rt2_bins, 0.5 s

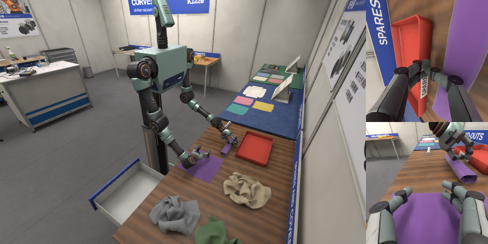R 364 15 850, 0 95 -31, 100 0 0, 60, tips 0 -39 146, 12 37 146, -12 37 146. L 542 220 843, 76 0 -64, -64 0 -76, 0, tips 0 2 143, 12 -1 147, -12 -2 146. Base. Camera 744 -845 1716, -46 70 -55, 84 54 -2

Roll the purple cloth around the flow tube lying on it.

0 128 128 128 128 128 128 133 128 128 128 128 128 128 128 128 128 125 128 139 128 128 128 254 128 128 128 128 128 128 128 128 128 128 128 128
